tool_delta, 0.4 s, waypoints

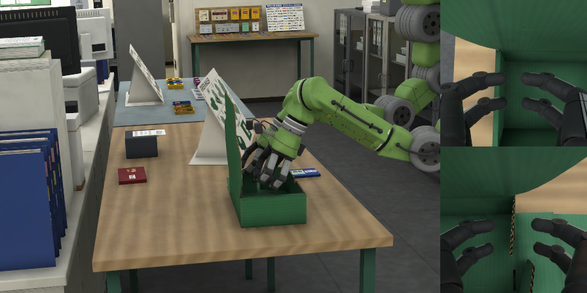R 55 545 1717, -60 80 -6, -10 0 100, 43, tips 19 -30 131, 18 29 131, -18 34 132, -18 -36 132. L 88 503 1506, -48 87 -4, -9 0 100, 15, tips 19 15 131, 18 -16 130, -18 -15 130, -18 18 131. Base. Camera 605, -1 26 97, 100 4 0

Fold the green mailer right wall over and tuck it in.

R511522457503465502501t500500500i500500500m500495498r500505498 L464543539500483500497t500499499i500505499m500505499r500495499 B500500500
